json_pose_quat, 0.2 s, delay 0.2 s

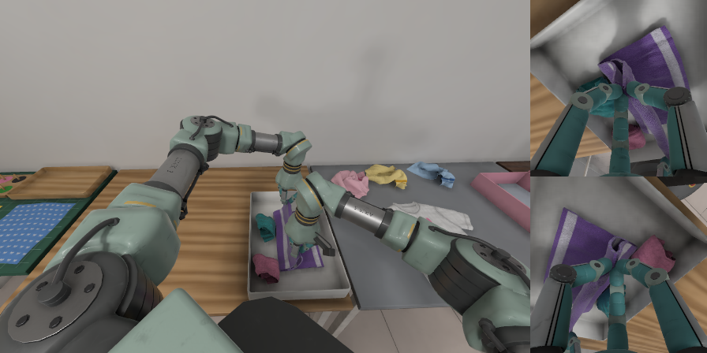R 406 177 894, -5 6 -100, -67 74 8, 3, tips 0 -18 146, 7 0 147, -2 -2 146. L 558 313 893, -5 6 -100, 67 -74 -8, 4, tips 0 19 145, 5 0 146, -5 1 146. Base. Head 37 39. Camera 95 55 1441, 61 47 -63, 61 -80 0
{"right": {"position": [0.406, 0.177, 0.894], "rotation": [0.014, 0.358, -0.933, -0.036], "gripper": 0.003, "thumb": [0.000, -0.018, 0.146], "index": [0.007, 0.000, 0.147], "middle": [-0.002, -0.002, 0.146]}, "left": {"position": [0.558, 0.313, 0.893], "rotation": [0.037, -0.933, -0.357, 0.013], "gripper": 0.004, "thumb": [0.000, 0.019, 0.145], "index": [0.005, 0.000, 0.146], "middle": [-0.005, 0.001, 0.146]}, "base": [0.000, 0.000, 0.000], "head": [0.650, 0.682]}

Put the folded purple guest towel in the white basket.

{"right": {"position": [0.421, 0.159, 0.883], "rotation": [0.022, 0.359, -0.931, -0.059], "gripper": 0.015, "thumb": [0.000, -0.002, 0.138], "index": [-0.018, -0.010, 0.130], "middle": [0.021, -0.012, 0.129]}, "left": {"position": [0.572, 0.296, 0.883], "rotation": [0.061, -0.931, -0.359, 0.022], "gripper": 0.015, "thumb": [0.000, 0.006, 0.138], "index": [-0.018, 0.011, 0.129], "middle": [0.017, 0.010, 0.130]}, "head": [0.649, 0.682]}
